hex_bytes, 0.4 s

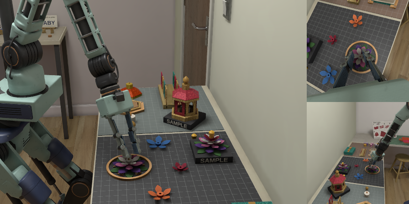R -76 647 1082, 32 87 -37, -76 0 -64, 32. Camera 716, 0 41 91, 100 1 0

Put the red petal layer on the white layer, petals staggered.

9F45D591A7698208FCC44
